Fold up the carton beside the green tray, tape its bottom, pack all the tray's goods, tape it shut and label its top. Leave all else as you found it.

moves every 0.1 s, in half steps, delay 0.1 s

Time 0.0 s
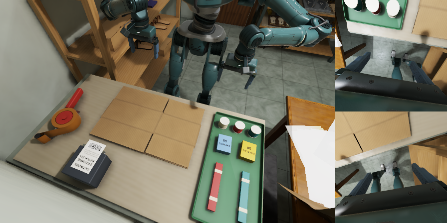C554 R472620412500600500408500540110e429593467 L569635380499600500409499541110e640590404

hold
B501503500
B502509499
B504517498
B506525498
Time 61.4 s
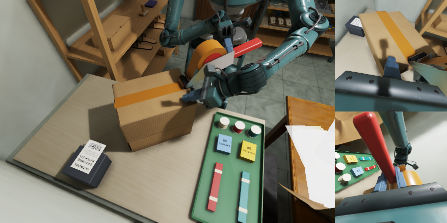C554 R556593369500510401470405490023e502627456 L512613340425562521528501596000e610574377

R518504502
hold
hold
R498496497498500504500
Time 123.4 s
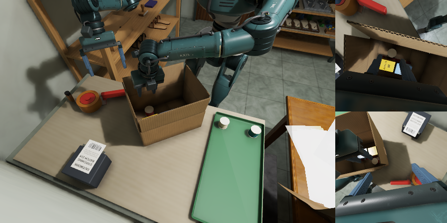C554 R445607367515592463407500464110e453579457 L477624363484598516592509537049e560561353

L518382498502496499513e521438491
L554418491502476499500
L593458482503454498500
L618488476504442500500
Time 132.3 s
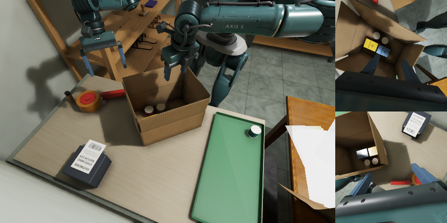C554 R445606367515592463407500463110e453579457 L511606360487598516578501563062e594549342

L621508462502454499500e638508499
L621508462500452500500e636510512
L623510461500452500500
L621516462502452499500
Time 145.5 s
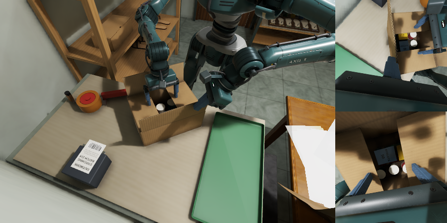C554 R494640360504599487407499463110e475592440 L522618337450587499496500600000e624558344

L479508549e478490495
L479514549e475494495
L480522546
L481530544
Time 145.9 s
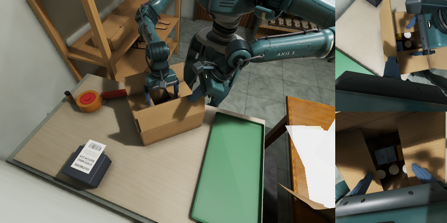C554 R494640360504599487407499463110e475593440 L518620346450587498496500600000e619557343

L483536540
R501496502501498497460 L484540534
R499452506500496496460 L487544528
R494402513498492497460e472460504 L490550521500500500500
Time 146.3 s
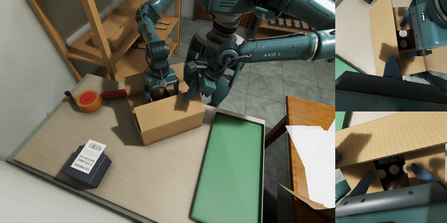C554 R494636361506599487408500462098e474592440 L515627353450586498496500600000e615560342

R484378530491484494460e452458522 L493560514
R476384547487472492460e440470544 L497564507
R466410565484460486460 L501548502
R460436578480452484460
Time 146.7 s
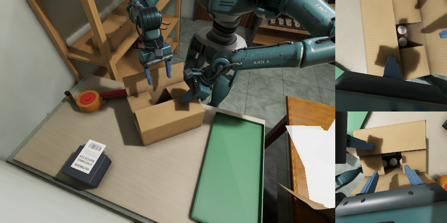C554 R490613370515597480416501445062e462585449 L514637356449586499497500600000e611564342

R458478587479450483460 L502510496
R462516584480452484460
R475556554488468489460
R490578518497488495465
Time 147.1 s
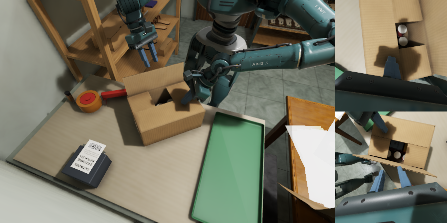C554 R482614386532591474438500422026e453593468 L514637356449586498497500600000e611564342

R505552485
R512510466
R517490456499502503500
R519494452501504502500
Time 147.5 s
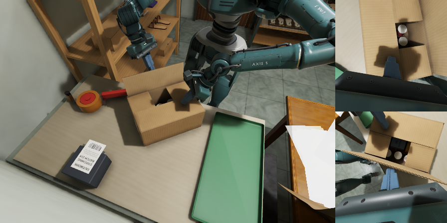C554 R484620381532591475438500422000e456595465 L514637356449586498497500600000e611564342

R520502449500508500500
R520510446500510500500
R522518450500510500500
R522526453500510500500
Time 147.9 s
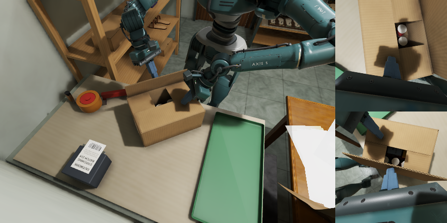C554 R488621371529592474433500426000e460593456 L514637355449586498496500600000e611564342

R519536456500510500500
R516542461501510502500
R514548470501510502500
R509552477501512502500
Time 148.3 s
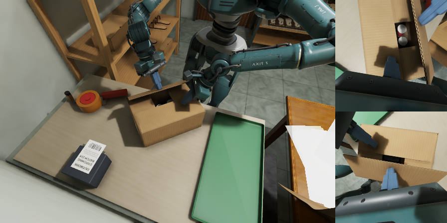C554 R491629363526592472428500431000e465595451 L514637355449586498496500600000e611564342

R505562485503512501500
R502568492503510501500
R500552500
hold
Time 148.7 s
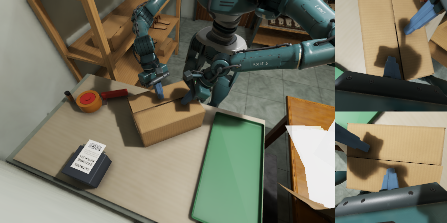C554 R493638360524592470424499435000e469598450 L514637355449586498496500600000e611564342

hold
R496520505504502500500 L499500506501500497512
L497492509500500500524
L493492512500500500500
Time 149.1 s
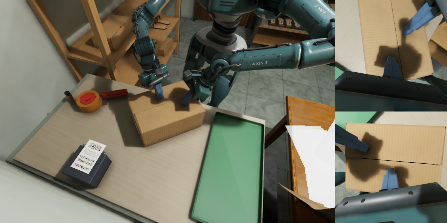C554 R493638360524592470423499436000e469598450 L514636356449586498496501600008e611564342

L493500512502500499527
L493504514
L494504516502500499521
L494504513
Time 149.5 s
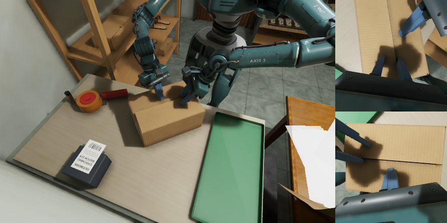C554 R493638360524592470423499436000e469598450 L512635359449586498496500600043e609564341

L493504512499500498516
L492504513
L492506510
L494516506502502499500
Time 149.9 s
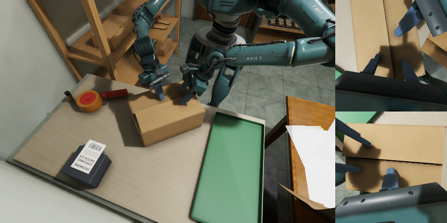C554 R493638360524592470423499436000e469598450 L511635362450586497496501600060e607564341

R495514508503500501530 L498526504
R488484515 L498522501
R472454527503500501540
R436452534501498502540
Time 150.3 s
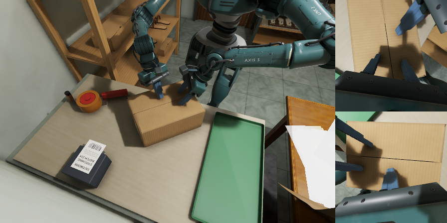C554 R490633363524593471423499436000e466597452 L511637362450586498497501600060e607565341

R402482540502494506540 L500514500
R386500541501472523540
R386504541503450541540
R390504540506436553540
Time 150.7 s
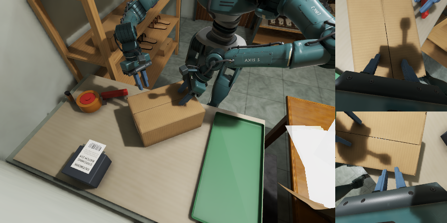C554 R468631372514596475438489422029e458592459 L511637362449586498497500600060e607565341

R389506538511430557500e468456521
R386514541517430556500
R384524542522432552500
R390542540529436548500
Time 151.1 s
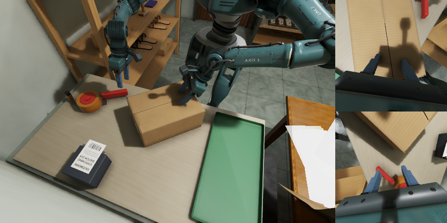C554 R445634381484598486490484402060e452585464 L511637362449586498497500600060e607565341

R400558536530442543500
R412576530520462527500
R426582526509484513500
R456556517
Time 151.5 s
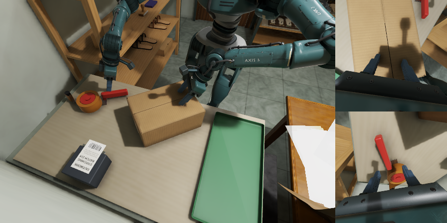C554 R426648388467594493521500402060e452587465 L511637362449586498497500600059e607565341

R484522505500500500500
hold
hold
hold
hold
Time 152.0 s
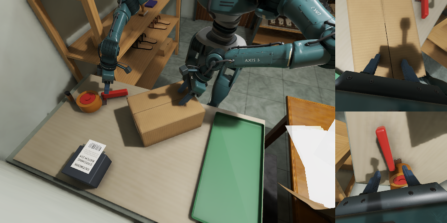C554 R424651388467594493521500402060e452587466 L511637362449586498497500600059e607565341

hold
R500502496
hold
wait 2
R492522498
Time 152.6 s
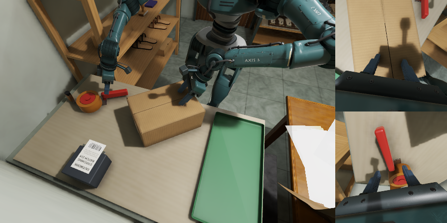C554 R424651388467594493521500402060e452588465 L511637362449586498497500600059e607565341

R484542498
R482552498
R482550498
R482552498
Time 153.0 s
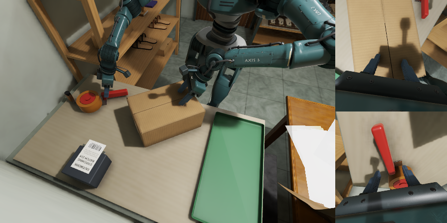C554 R421659388467594493520500402060e455591462 L511637362449586498497500600059e607565341

R483548496
R489530498
R494510499
R499502498
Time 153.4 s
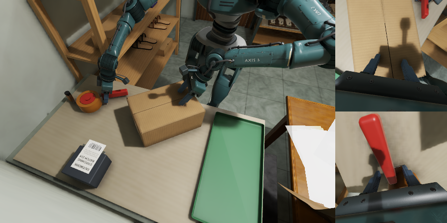C554 R418667387467594493521500402060e458593460 L511637362449586498497500600059e607565341

R499502498500500500460
R499502498500500500460
R500500500500500500460
R500500500500500500460
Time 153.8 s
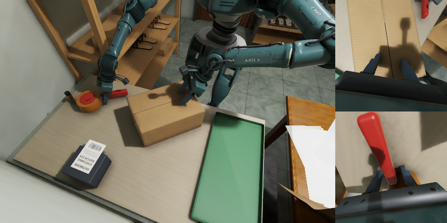C554 R418667387467594493521500402042e458593460 L511637362449586498497500600059e607565341

R498502501500500500460
R499502498500500500467
hold
hold
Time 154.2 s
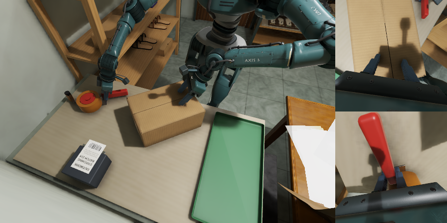C554 R418667387467594493521500402022e458593460 L511637362449586498497500600059e607565341

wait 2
R499460498
R499418498
R495390496e466450522
R499390498e469446518 L500514500
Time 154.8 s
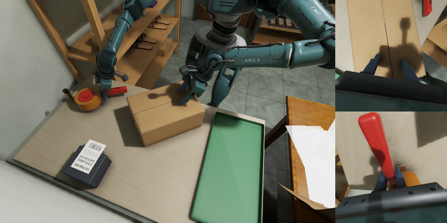C554 R418656387467594493521500402022e454588463 L511637362449586498497500600059e607565341

R499392498
R499400498
R497436499
R497476499
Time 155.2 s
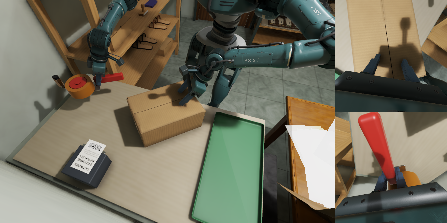C554 R418635387467594493521500402022e450579465 L511637362449586498497500600059e607565341

hold
R498498497
hold
R497498499 L497514499 B499500501
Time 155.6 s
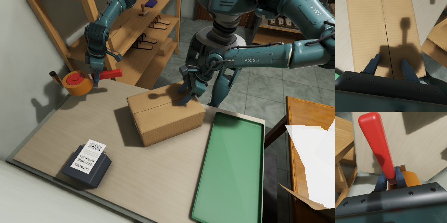C554 R418634387467594493521500402022e450579465 L511637362449586498497500600059e607565341

R495498503499502503500 L493514500 B498500503
R490498507 L490514499 B498499505
R487498509499504503500 L486514500502502499500 B497499507
R483498511498504501500 L481514500501504497500 B496499509
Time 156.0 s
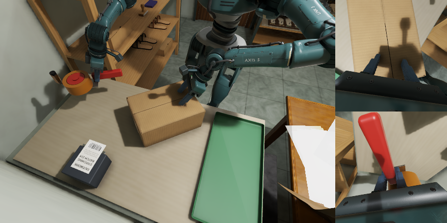C554 R418634387467594494520501402022e450579465 L511637362450586498496500600059e607565342

R482498512498504501500 L476514499499504498500 B495499511
R479498516499506503500 L473514499500506500500 B494498513
R474500519499506503500 L470514498500506500500 B493498515
R473500520498506501500 L467514500499506498500 B493498516
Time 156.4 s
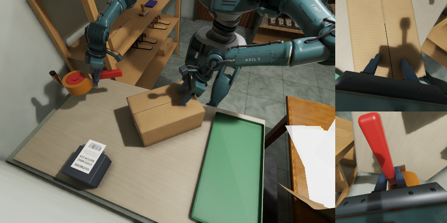C554 R418634387467594494520500402022e450579465 L511637362449586498497500600059e608566346

R471498521498508501500 L464514500499506498500 B492498517
R468498523499508503500 L461514499502508499500e460498500 B491498519
R467500526499508503500 L458514498500508500500 B490498520
R465498527499508503500 L457514499499508498500 B490497522
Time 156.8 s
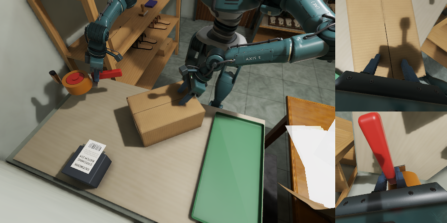C554 R418634387467594493520500402022e450579465 L511637362449586499497500600059e609565351

R464498528498510501500 L454514499499508498500 B490497523
R462500529498510501500 L452514500499508498500 B490497523
R460500531499510503500 L451514498500510500500 B489497523
R460498531499510503500 L451514498500510500500 B489497524
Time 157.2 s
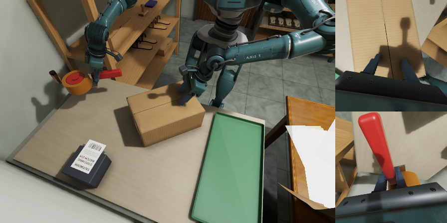C554 R418634388466594493520500402022e451579465 L511637362450586499497500600059e610566359

R460498531499510503500 L448514498499510498500 B489497525
R460500531498510501500 L448514498499508498500 B489497525
R460500531498510501500 L450514497500508500500 B489497525
R460498531501510502500 L450514497500510500500 B489497524
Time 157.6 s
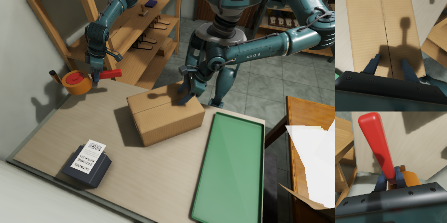C554 R418634388467594493520499402022e451579465 L511637362449586499497500600059e611568367

R462498529501508502500 L453514497499510498500e446508509 B489497524
R462498527499508503500 L453514497499508498500 B489497523
R464500528498510501500 L455514496499508498500 B489497522
R465500527498510501500 L457514497500508500500 B490498521
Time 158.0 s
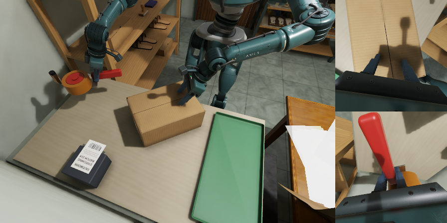C554 R418634388467594493520500402022e452578465 L510637362450586499497500600059e610569376

R467498526499508503500 L458514498500508500500 B491498521
R469498522499508503500 L461514499499506498500 B491498520
R473500520499506503500 L465514497499506498500 B492497518
R473500520498506501500 L469514496499506498500 B493498516
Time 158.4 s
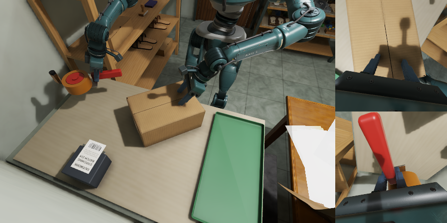C554 R418634387466594493520500402022e452578464 L510637362450586499497500600059e608572383

R474500519498506501500 L472514497499506498500 B493498514
R478500514501506502500 L475514497500504500500 B494499513
R482498512501504502500 L479514497500504500500 B495499511
R487496509499504503500 L482514498 B496499509
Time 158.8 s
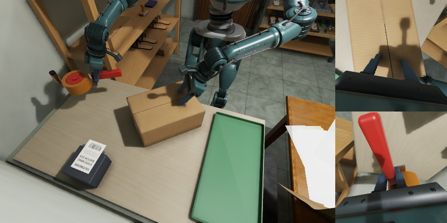C554 R417634387467594494520500402022e452578464 L510637362449586499497500600059e607574389

R488498508 L488514496499502498500 B497499507
R492500505 L492514498 B498499505
L496514498 B498500503
R499498498
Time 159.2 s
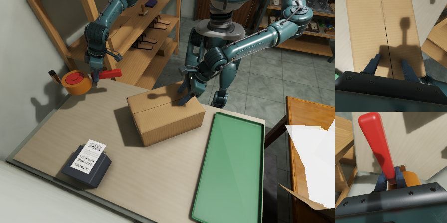C554 R418634388466594493520500402022e452578465 L510637362450586499497500600059e606574391

R499498498 L501514497
hold
hold
R520462465494502499500 L499510498500500500500
R540428433488508493500 L499516498
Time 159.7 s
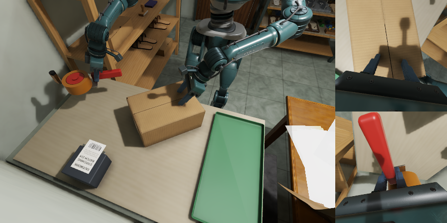C554 R418634387466594493520500402022e453577463 L510637362449586499497500600059e606574391

R554416415468522476500 L500518500
R552430419449536454500
R548436419440544441500
R549438418443546437500
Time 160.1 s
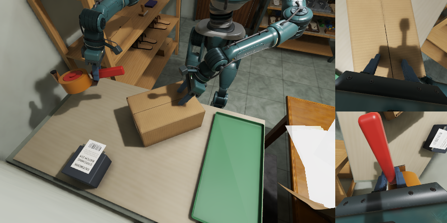C554 R429618371487595473498472404022e456574458 L510637362449586499497500600059e606574391

R551438417446546435500
R548438419451544432500
R545438423458542427500
R543442427463540424500
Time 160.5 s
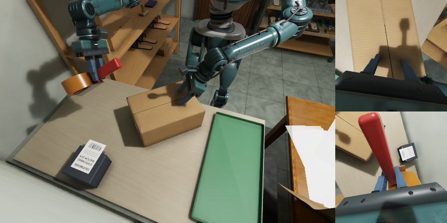C554 R440605354517577439448454428022e458577455 L510637362449586499497500600059e606574391

R541442431465538420500e516520487
R536448431468536421500
R536470427476528434500
R534498428485520450500
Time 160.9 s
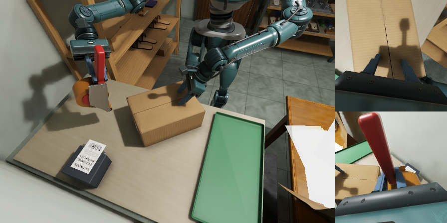C554 R448593339533544417412482456022e464581450 L510637362449586499497500600059e606574391

R523506451492512472500
R507504481
hold
hold
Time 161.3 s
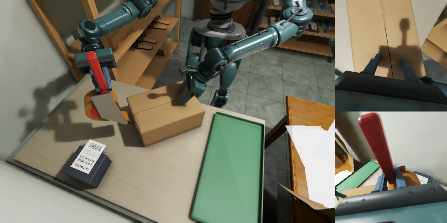C554 R452594331534534412407497463022e468581445 L510637362449586499497500600059e606574391

R502534503499498503500
R508564509501496502500
R519564514
R528532513
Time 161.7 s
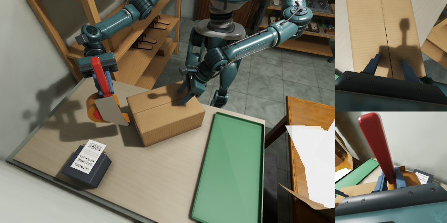C554 R454603332535535413408496461022e469587448 L510637362449586499497500600059e606574391

R521514510
hold
hold
hold
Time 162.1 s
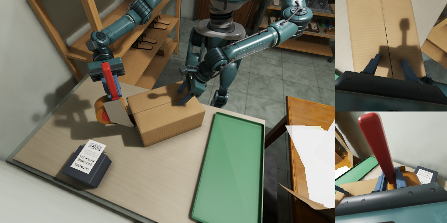C554 R457605334535535413408495461022e468590451 L510637362449586499497500600059e606574391

R504500500
R511500502
R513500506
R512500504
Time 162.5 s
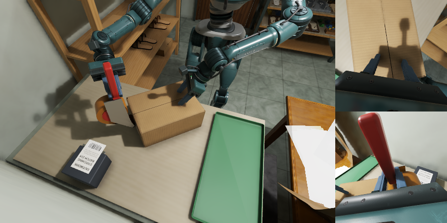C554 R458605335534535413408493461022e467592452 L510637362449586499497500600059e606574391

R508492502
R504478500
R503464501
R504460500
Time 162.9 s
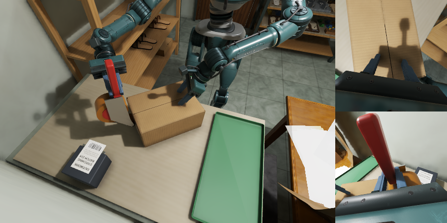C554 R459601335534535413408493461022e466591453 L510637362449586499497500600059e606574391

R504460500
R504462500
R503462501
R502460499
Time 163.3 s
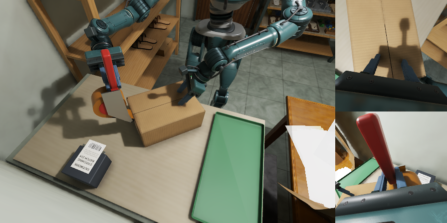C554 R459593335534535413408494461022e465588452 L510637362449586499497500600059e606574391

R499470498
R496486498501500497500
hold
hold
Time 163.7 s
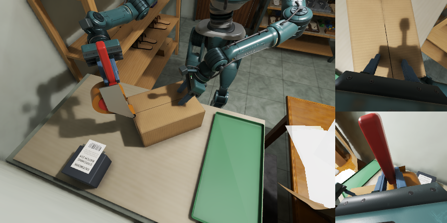C554 R459589335536535413408497461022e464586451 L510637362449586499497500600059e606574391

hold
R503504501498500501500
R512508504498500504500
R519510507497500507500
R520510509497500507500
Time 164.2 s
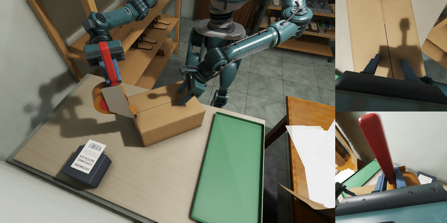C554 R461591336535535413408494461022e464588454 L510637362449586499497500600059e606574391

R522512508495500508500
R524512508497500509500
R527510509498498511500
R528510510498498511500
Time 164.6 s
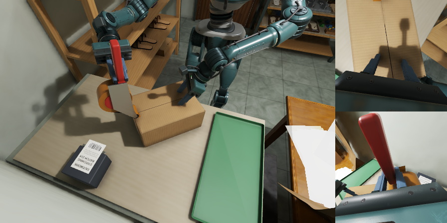C554 R466590338532534412409486462022e462592457 L510637362449586499497500600059e606575391

R528508510496500512500
R526508511498500511500
R528508510498500511500
R527506509497500509500
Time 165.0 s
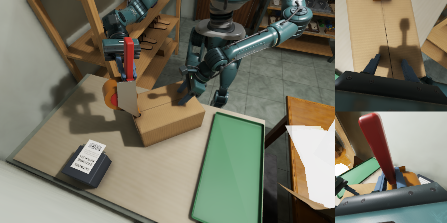C554 R472590341529534410410477462022e461594461 L510637362449586499497500600059e606574391

R527506509495500510500
R527506509495498510500
R522504508497498507500
R509504503499500503500
